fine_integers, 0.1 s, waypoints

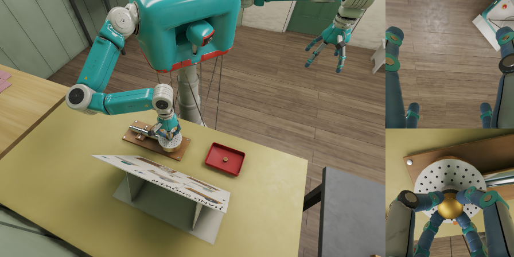R 363 -254 93, 1 -1 -100, -97 26 -1, 24, tips 0 -18 123, 19 0 122, 0 19 122, -18 0 123. L 467 348 326, -1 0 -100, 0 -100 0, 126, tips 0 73 123, 73 0 123, 0 -73 123, -73 0 123. Base. Camera 846 -366 792, -54 24 -81, 44 90 -2
36344,-25378,9269,-19086,24934,-267,2429,0,-1843,12251,1944,0,12218,0,1926,12189,-1805,0,12272,46652,34754,32596,-31405,-11,121,12610,0,7272,12312,7279,0,12308,0,-7278,12309,-7280,0,12308,0,0,0

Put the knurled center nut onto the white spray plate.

36338,-25388,9088,-9030,30017,-274,1058,0,-651,11719,165,100,11336,100,168,11392,63,100,11374,46614,34736,32598,-31398,173,117,12610,0,7273,12311,7280,0,12308,0,-7278,12309,-7280,0,12308,-6,-8,8
